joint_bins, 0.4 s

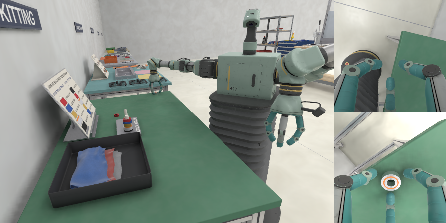R joints 99 136 -87 58 -139 116 -12, -169 -772 19, 1 0 -100, 26 97 0, 59, tips 0 -37 147, 32 19 147, -32 19 146. L joints 130 42 -127 116 -98 79 42, 468 220 140, 17 0 -99, 99 0 17, 38, tips 0 27 146, 23 -13 146, -23 -13 146. Torso joints 312. Base. Camera 1137 245 481, -77 -53 -37, -55 83 -5

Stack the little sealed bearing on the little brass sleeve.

129 129 127 132 126 126 131 107 128 128 128 128 128 128 128 128 128 128 128 128 128 128 128 128 67 128 128 128 128 128 128 128 128 128 128 128 128 128
